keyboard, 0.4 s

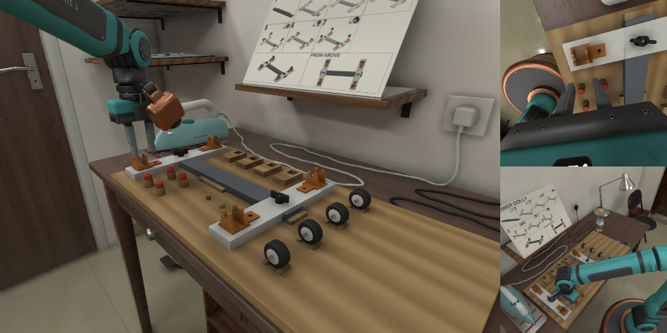R -266 223 673, 0 100 0, 74 0 68, 32. Camera 1084, -1 38 93, 100 2 0

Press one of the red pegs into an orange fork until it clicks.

> d9 f21 s22 e1
